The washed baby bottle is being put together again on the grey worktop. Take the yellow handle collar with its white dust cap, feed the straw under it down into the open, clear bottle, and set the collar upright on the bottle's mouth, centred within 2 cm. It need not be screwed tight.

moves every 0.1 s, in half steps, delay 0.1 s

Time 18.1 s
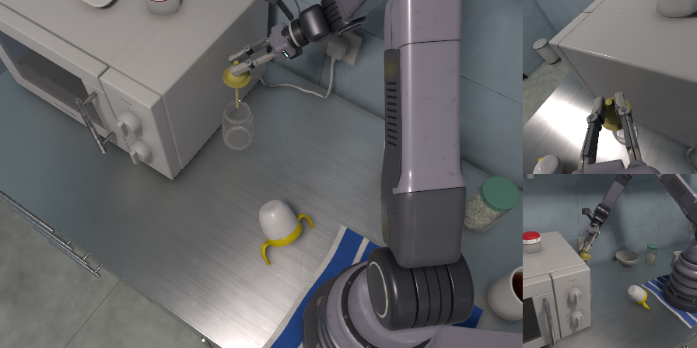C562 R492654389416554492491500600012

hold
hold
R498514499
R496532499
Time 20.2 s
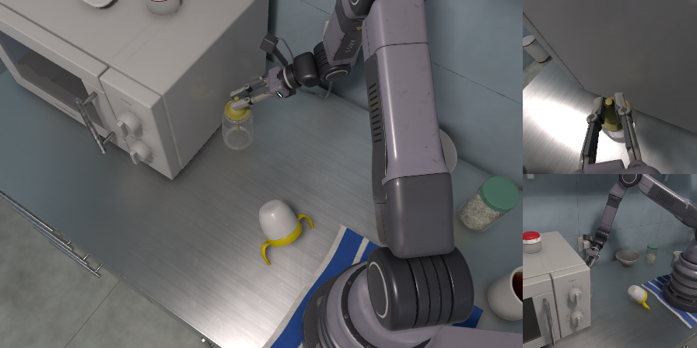C562 R491680390416554495494500600012

R500502500500500500540
R500498500500500500540
R507490500498500499540
R516480499498500499540
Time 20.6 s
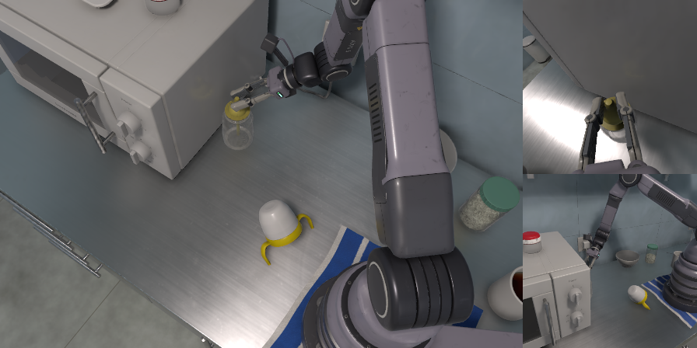C562 R491680390416554495494500600020

R525478493497500498540
R527484483494500495540
R533500462484496488540
R535518439474494481536
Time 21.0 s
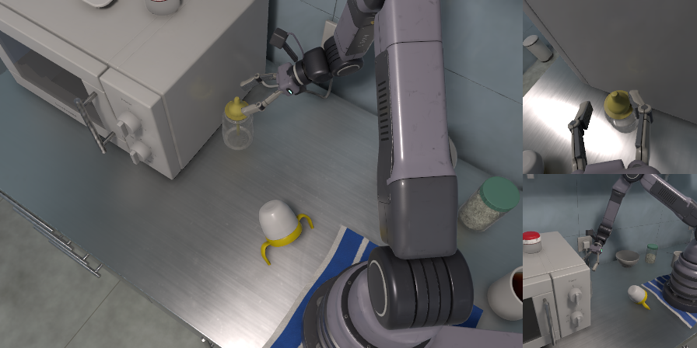C562 R497676387418556493494504600054

R542534416466492475500
R546542400463492473500
R548544394461492472500
R548544394463492470500
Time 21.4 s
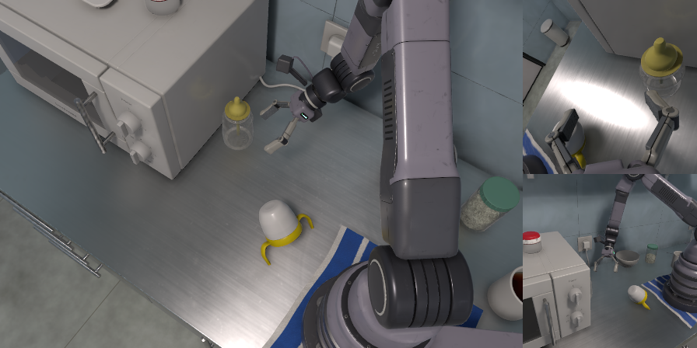C562 R507684366431567471492532594085

R546542397463490470500
R542536402467492471500
R535528422475494477500
R526520445482494484500
